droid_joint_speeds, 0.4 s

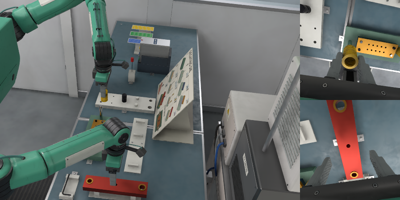R joints 90 45 -96 91 -91 85 -134, 643 -269 133, 0 -1 -100, 0 -100 1, 78. L joints 117 29 -118 110 107 -70 72, 527 105 197, 0 1 -100, 1 -100 -1, 30. Torso joints 640. Base. Camera 766 -979 1070, -2 77 -63, 99 9 7

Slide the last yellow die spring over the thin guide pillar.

[0.00, 0.00, 0.00, 0.00, 0.00, 0.00, 0.00, 0.29, -0.02, -0.01, -0.01, 0.01, -0.02, 0.02, 0.02, 1.00, 0.000, 0.000, 0.000, 0.000]
